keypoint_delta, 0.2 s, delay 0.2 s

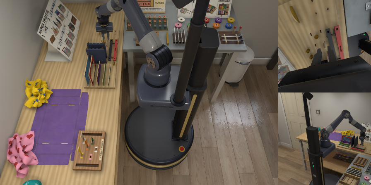R -234 1194 1269, 0 100 0, 100 0 -1, 22. Base. Camera 1293, 0 83 56, 100 0 0

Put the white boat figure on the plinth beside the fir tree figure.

R500506498500500501500500501 B500500500
